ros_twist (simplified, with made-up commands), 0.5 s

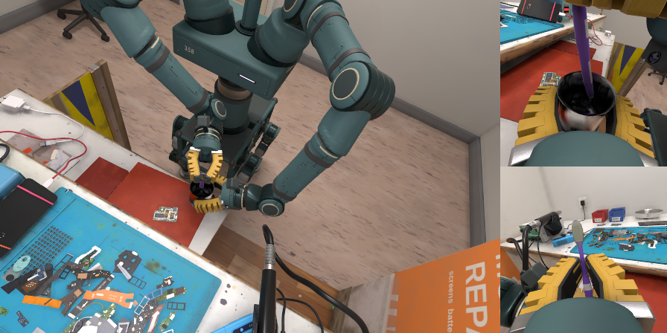R 560 168 160, 90 44 -6, 44 -90 0, 6. L 544 161 47, 27 -92 -28, -96 -28 0, 60. Camera 858 319 729, -56 -10 -82, -44 88 19

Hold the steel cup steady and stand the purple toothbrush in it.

right_twist: {linear: {x: -0.013, y: -0.005, z: -0.082}, angular: {x: 0.00, y: 0.00, z: 0.00}}
right_gripper: {position: 0.000}
left_twist: {linear: {x: 0.000, y: 0.000, z: 0.000}, angular: {x: 0.00, y: 0.00, z: 0.00}}
left_gripper: {position: 0.053}
